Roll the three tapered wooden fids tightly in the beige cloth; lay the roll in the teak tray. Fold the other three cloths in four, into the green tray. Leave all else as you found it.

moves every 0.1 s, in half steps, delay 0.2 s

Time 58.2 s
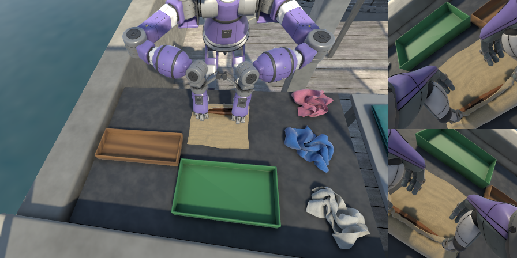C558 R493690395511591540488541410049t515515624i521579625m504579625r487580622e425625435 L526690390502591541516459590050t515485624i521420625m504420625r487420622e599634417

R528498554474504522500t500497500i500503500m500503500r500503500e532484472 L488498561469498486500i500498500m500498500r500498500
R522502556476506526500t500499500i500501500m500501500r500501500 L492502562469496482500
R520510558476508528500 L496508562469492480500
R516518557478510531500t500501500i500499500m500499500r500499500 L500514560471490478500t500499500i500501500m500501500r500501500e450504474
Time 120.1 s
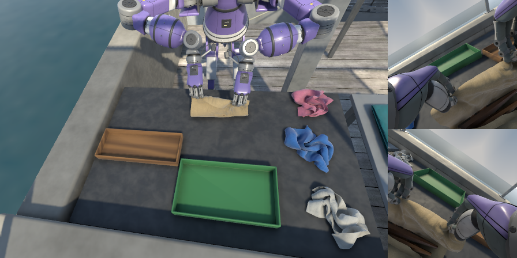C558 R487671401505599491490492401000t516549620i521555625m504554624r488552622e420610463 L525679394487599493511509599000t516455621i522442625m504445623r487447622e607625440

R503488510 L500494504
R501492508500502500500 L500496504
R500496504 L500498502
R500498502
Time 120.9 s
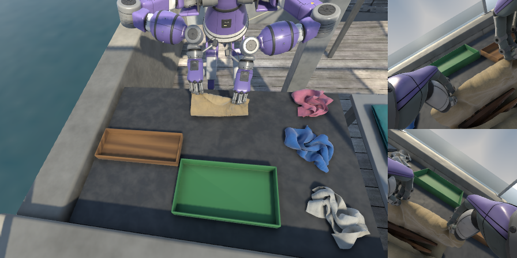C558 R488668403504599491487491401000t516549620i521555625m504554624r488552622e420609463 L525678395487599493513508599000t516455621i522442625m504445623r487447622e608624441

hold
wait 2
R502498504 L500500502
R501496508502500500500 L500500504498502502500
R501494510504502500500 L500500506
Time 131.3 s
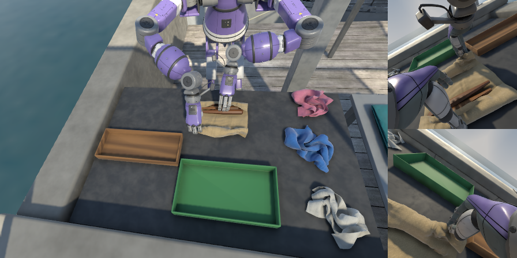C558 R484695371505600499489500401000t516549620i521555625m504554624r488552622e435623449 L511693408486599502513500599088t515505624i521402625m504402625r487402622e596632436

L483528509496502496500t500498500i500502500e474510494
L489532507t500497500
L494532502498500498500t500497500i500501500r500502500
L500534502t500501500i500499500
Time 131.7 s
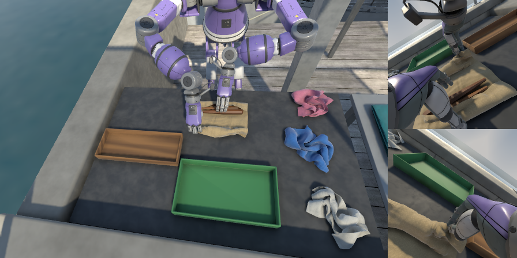C558 R484695371505600499489500401000t516549620i521555625m504554624r488552622e435623449 L509698410489599500513502599084t515502625i521404626m504403625r487402622e592635436

L500532502t500497500i500502500m500502500
L500528500t500501500i500501500
L500518500t500498500m500501500
L500508500t500502500i500499500
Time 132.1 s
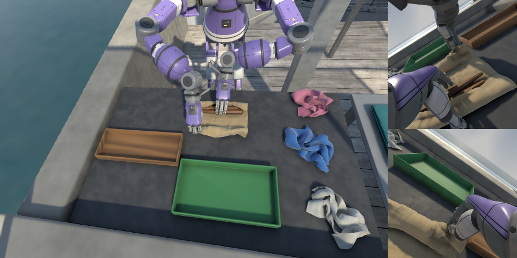C558 R484695371505600499489500401000t516549620i521555625m504554624r488552622e435623449 L508704410490599499513502599083t515501625i521404626m504403625r487404622e590639436

hold
hold
hold
Lt500499500i500501500m500501500r500501500
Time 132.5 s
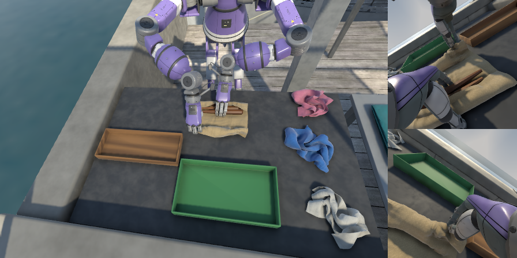C558 R484695371505600499489500401000t516549620i521555625m504554624r488552622e435623449 L508707410490599499513502599082t515502625i521405626m504404625r487404622e590640436

L500500498498500502500r500503500
Lt500496500i500502500m500502500
Lt500498500i500503500m500504500r500503500
L500500498t500498500i500503500
Li500501500m500501500r500503500
L500500498t500496500i500502500m500501500
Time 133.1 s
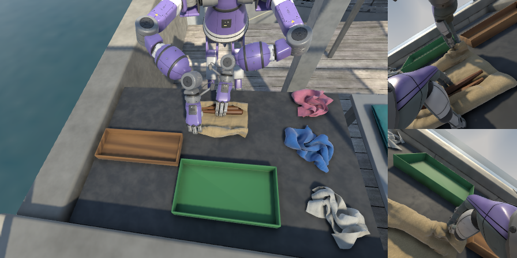C558 R484695371505600499489500401000t516549620i521555625m504554624r488552622e435623449 L508707410489599498513503599077t515499625i521407626m504406625r487407621e590641436

L498500498r500503500
L498500496t500496500
L500500496498500500500i500502500m500502500r500504500
L500498498t500497500i500502500m500502500r500504500
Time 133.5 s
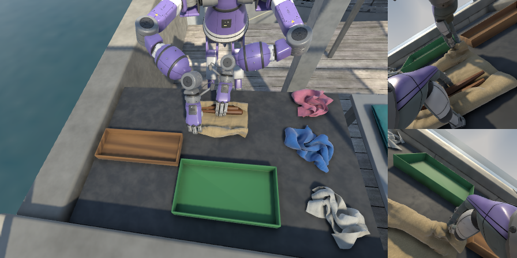C558 R484695371505600499489500401000t516549620i521555625m504554624r488552622e435623449 L508707409489599498513503599072t515496625i521409626m504408625r487409621e590641436

L500498498502500500500i500502500m500502500
L498498496506500498500i500503500m500504500e496488496
L500498496508500499500t500499500i500501500m500501500r500503500
L500496496510500499500t500496500i500502500m500502500
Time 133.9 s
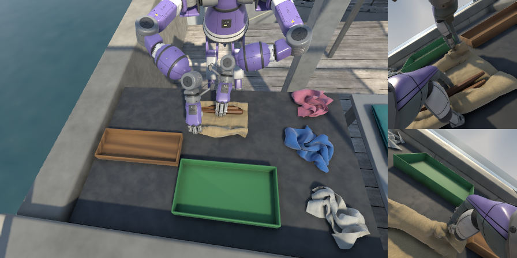C558 R484695371505600499489500401000t516549620i521555625m504554624r488552622e435623449 L508707408489599498513503599068t515493625i521411626m504410625r487413621e590641436

L500496496510500499500i500502500r500503500
L498496496510500499500r500501500
L498496496510500499500t500497500i500502500m500502500
L500496494510500499500t500496500i500502500
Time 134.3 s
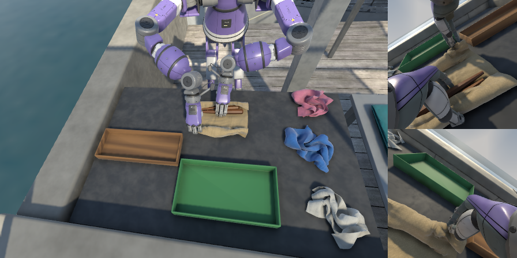C558 R484695371505600499489500401000t516549620i521555625m504554624r488552622e435623449 L508707408490599505513496599064t515492625i521414626m504413625r487415622e589638436

L500496496510500499500
L500498496508500499500i500502500m500502500
L498498498506500500500t500496500
Li500503500
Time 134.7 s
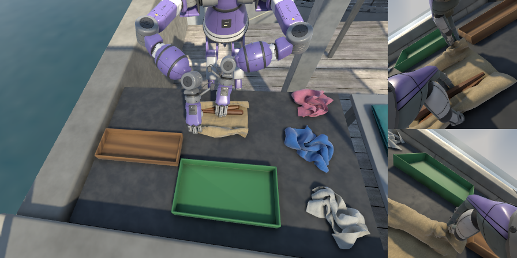C558 R484695371505600499489500401000t516549620i521555625m504554624r488552622e435623449 L508706407491599513513489598061t516490625i521415626m504414626r487415622e589637435

Lm500502500
Lt500496500
hold
hold
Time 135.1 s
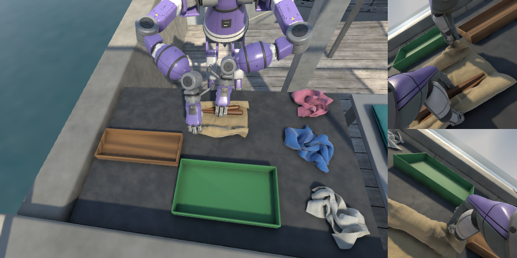C558 R484695371505600499489500401000t516549620i521555625m504554624r488552622e435623449 L507706407491598515513486598060t515490625i521416626m504415626r487415622e588637435

L500500500502500498500
L500500500504500498500
L500498498506500498500
L500496496508500499500
L498496496510500499500
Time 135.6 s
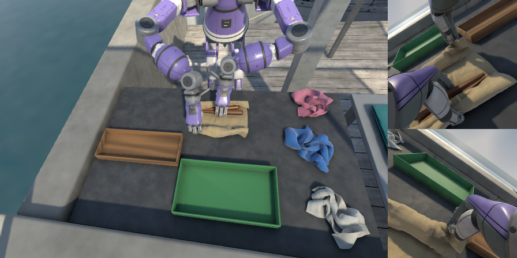C558 R484695371505600499489500401000t516549620i521555625m504554624r488552622e435623449 L508706407492598517513485598060t515490625i521416626m504415626r487415622e588637435

L498498496510500501500t500497499m500502499
L500500496508500501500t500496499i500503499m500503499r500501500
L500500496508500499500i500503500m500503500
L500498496508500499500t500496500i500504500m500504500e492490497
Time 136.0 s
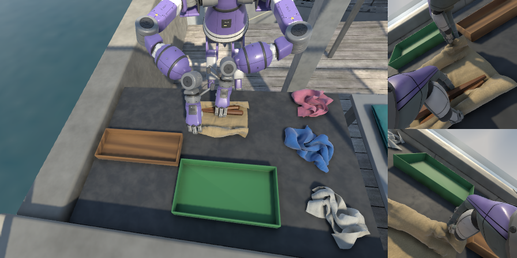C558 R484695371505600499489500401000t516549620i521555625m504554624r488552622e435623449 L507705407492597523513478597055t516487625i521418626m504416625r487415622e587636435

L500498496508500499500
L500498496508500499500t500496500i500503500m500504500r500501500
L498498496510500499500i500503500m500503500
L498498496508500499500t499502500i501500500r500505500
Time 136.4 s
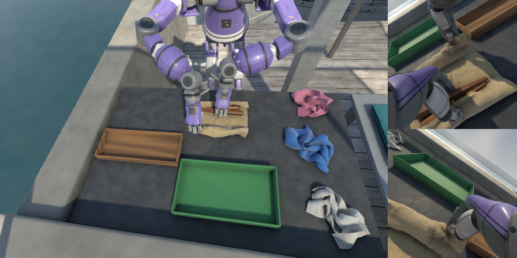C558 R484695371506600499489500401000t516549620i521555625m504554624r488552622e435623449 L507705406493595529513472595047t516483624i521422625m504420625r487416622e586635434

L500500496i500499500m500501500
hold
L500500500
Lt500501500
